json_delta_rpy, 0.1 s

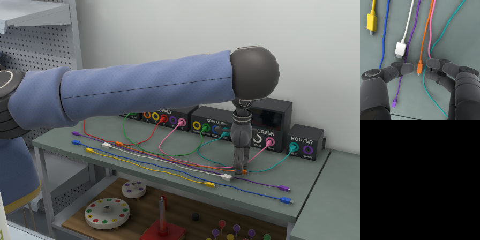R 734 -461 19, 1 0 -100, 88 47 1, 23, tips 0 -24 158, 15 22 160, -15 22 160. Base. Camera -396 -1181 824, 68 60 -42, 65 -76 -2

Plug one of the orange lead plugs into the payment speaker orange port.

{"arm": {"position": {"x": -0.2, "y": 0.2, "z": -4.4}, "rotation": {"roll": 0.0, "pitch": 0.1, "yaw": -0.1}}}
